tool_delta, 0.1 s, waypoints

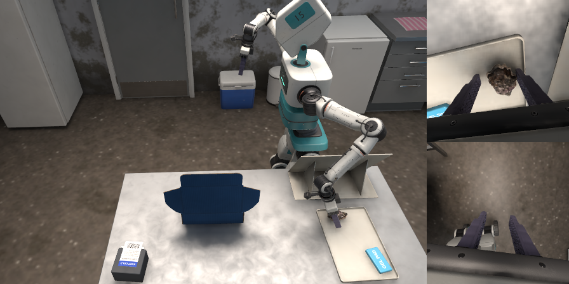R 149 998 1776, -14 99 3, 24 0 97, 50. L 548 1310 934, 40 91 -1, 3 0 100, 77. Base. Camera 1333, -1 66 75, 100 2 0

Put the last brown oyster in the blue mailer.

R500499500500502500499 L500499500500500500492 B500500500
